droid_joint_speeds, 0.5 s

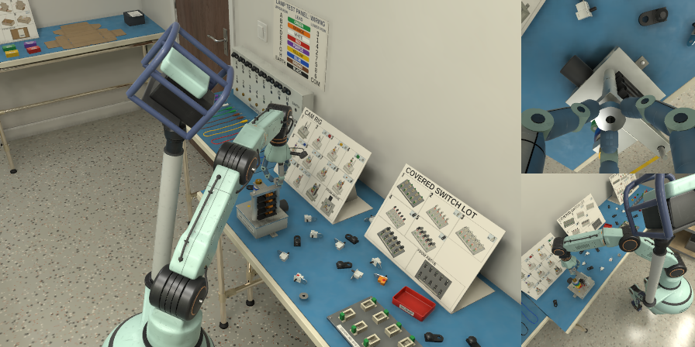R joints -63 40 55 -9 80 -154, 285 551 196, -1 0 -100, -78 -63 0, 22, tips 0 -17 146, 18 11 146, -16 10 146. Torso joints 189. Base. Camera 88 -1042 1284, 7 83 -55, 100 -9 -1

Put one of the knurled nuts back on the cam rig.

[0.01, -0.01, 0.05, 0.00, -0.04, 0.00, 0.95, 0.000, 0.000, 0.000, 0.000, 0.000, 0.000, 0.000, 0.000, 0.000, 0.000, 0.000, 0.000, 0.000]
